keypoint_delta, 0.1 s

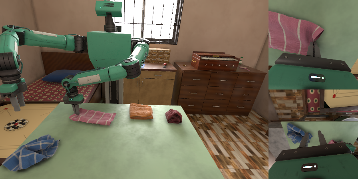R -517 365 588, 0 100 -1, -18 1 98, 34. L -345 527 796, 10 99 -2, -98 10 17, 3. Base. Camera 1320, 2 40 92, 100 -4 0

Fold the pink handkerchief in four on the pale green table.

R500500500 L510483499483499502492501501 B500500500
